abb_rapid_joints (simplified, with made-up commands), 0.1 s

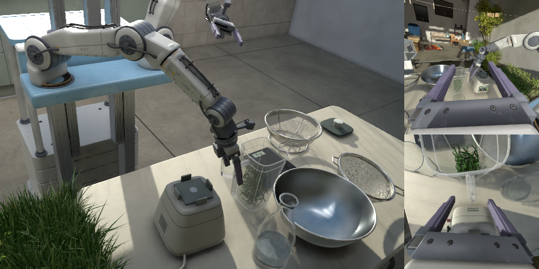R joints -32 66 59 20 44 121, 782 197 201, 6 32 -94, 98 -21 -1, 80. L joints 99 21 133 57 101 36, 451 389 495, 90 -43 -7, -40 -88 25, 80. Torso joints 804. Camera 1365 -420 890, -64 52 -56, 57 82 11
T_ROB_R: MoveAbsJ [-31.9,65.7,58.9,20.4,44.1,120.9], v10, fine, tool0;
T_ROB_R: g_MoveTo 80.0;
T_ROB_L: MoveAbsJ [98.8,21.2,132.6,57.0,100.7,36.3], v10, fine, tool0;
T_ROB_L: g_MoveTo 80.0;
Set_torso [804.2];

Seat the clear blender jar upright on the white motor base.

T_ROB_R: MoveAbsJ [-33.1,73.5,51.4,20.3,43.2,122.0], v400, fine, tool0;
